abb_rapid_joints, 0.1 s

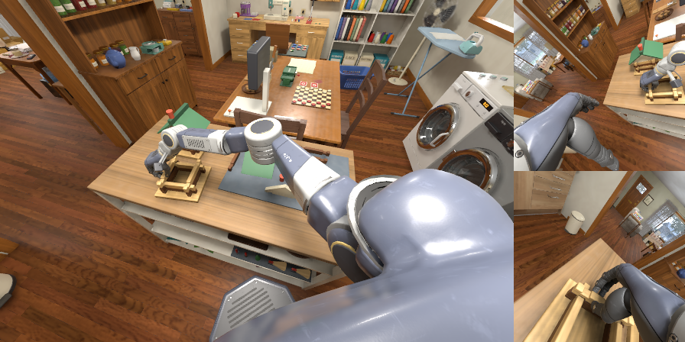R joints -4 79 -97 34 107 -38 -27, 657 100 87, 4 5 -100, 57 82 6, 11, tips 14 33 124, 24 59 125, 6 60 125, -10 42 56, -22 42 51. L joints 61 94 -41 97 78 -107 30, 465 306 427, 0 0 -100, -100 0 0, 96, tips 15 12 123, 21 -106 124, 4 -106 125, -13 -107 122, -28 -104 102. Torso joints 630. Base. Head -28 51. Camera 101 -34 645, 55 -30 -78, -47 -88 0
T_ROB_R: MoveAbsJ [-4.0,79.1,-97.3,33.6,107.2,-38.5,-26.9], vmax, fine, tool0;
T_ROB_R: g_MoveTo 11.1;
T_ROB_R: Set_thumb [14.2,33.4,123.9];
T_ROB_R: Set_index [23.6,59.4,124.7];
T_ROB_R: Set_middle [5.9,59.7,125.3];
T_ROB_R: Set_ring [-9.9,42.5,56.0];
T_ROB_R: Set_little [-21.8,41.7,50.6];
T_ROB_L: MoveAbsJ [61.0,94.5,-41.1,97.1,78.4,-107.3,29.9], vmax, fine, tool0;
T_ROB_L: g_MoveTo 96.0;
T_ROB_L: Set_thumb [15.1,12.0,123.1];
T_ROB_L: Set_index [21.1,-105.7,124.2];
T_ROB_L: Set_middle [4.0,-106.2,125.3];
T_ROB_L: Set_ring [-12.5,-106.9,121.6];
T_ROB_L: Set_little [-28.1,-104.4,102.2];
Set_torso [629.8];
Set_base [0.0,0.0,0.0];
Set_head [-28.2,51.3];

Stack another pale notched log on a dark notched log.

T_ROB_R: MoveAbsJ [-4.5,78.3,-97.0,32.6,107.2,-38.2,-27.7], vmax, fine, tool0;
T_ROB_R: g_MoveTo 0.0;
T_ROB_R: Set_thumb [15.1,47.9,118.9];
T_ROB_R: Set_index [22.5,52.3,122.2];
T_ROB_R: Set_middle [5.5,52.0,121.9];
T_ROB_R: Set_ring [-10.2,41.9,56.2];
T_ROB_R: Set_little [-21.1,40.9,51.1];
Set_base [-0.1,0.1,0.0];
Set_head [-28.1,51.2];
